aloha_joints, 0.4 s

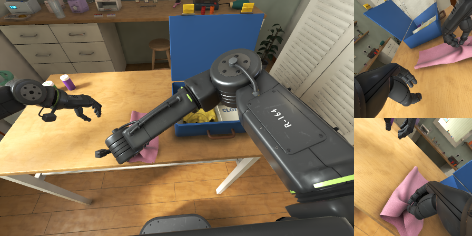R joints 94 -7 -114 105 56 -80 121, 395 120 39, -5 0 -100, 100 -1 -5, 0, tips 13 36 103, 18 48 104, 4 49 105, -10 46 103, -23 47 92. L joints 91 72 -102 103 105 -45 -28, 505 287 100, 0 0 -100, -62 78 0, 22, tips 12 -22 104, 18 -56 105, 4 -57 106, -11 -57 102, -23 -59 92. Torso joints 676. Base. Camera 129 -3 540, 62 -5 -79, -8 -100 0
[1.588, 1.257, -1.775, 1.800, 1.828, -0.790, -0.496, 0.27, 0.012, -0.022, 0.104, 0.018, -0.056, 0.105, 0.004, -0.057, 0.106, -0.011, -0.057, 0.102, -0.023, -0.059, 0.092, 1.644, -0.114, -1.998, 1.831, 0.969, -1.405, 2.117, 0.00, 0.013, 0.036, 0.103, 0.018, 0.048, 0.104, 0.004, 0.049, 0.105, -0.010, 0.046, 0.103, -0.023, 0.047, 0.092, 0.676, 0.000, 0.000, 0.000]

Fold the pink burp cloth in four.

[1.590, 1.258, -1.774, 1.801, 1.829, -0.793, -0.495, 0.27, 0.012, -0.022, 0.104, 0.018, -0.056, 0.105, 0.004, -0.057, 0.105, -0.010, -0.057, 0.102, -0.023, -0.059, 0.092, 1.644, -0.091, -1.963, 1.828, 0.992, -1.412, 2.073, 0.01, 0.013, 0.038, 0.102, 0.018, 0.046, 0.104, 0.004, 0.048, 0.105, -0.010, 0.045, 0.103, -0.023, 0.046, 0.092, 0.675, 0.000, 0.000, 0.000]
